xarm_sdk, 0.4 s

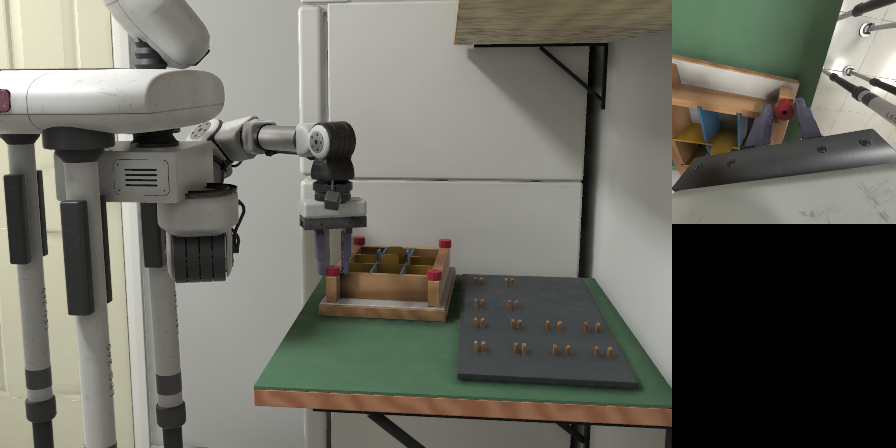R 452 97 967, 0 0 -100, -93 -36 0, 32. Base. Camera 654 -1289 1303, -14 97 -18, 99 14 -1
arm.set_servo_cartesian([452.5, 97.4, 967.1, 180.0, 0.1, -68.7])
arm.set_gripper_position(248)
base.move(0.0, 0.0, 0.0)

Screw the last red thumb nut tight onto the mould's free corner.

arm.set_servo_cartesian([452.5, 97.4, 967.2, 180.0, 0.1, -66.1])
arm.set_gripper_position(149)
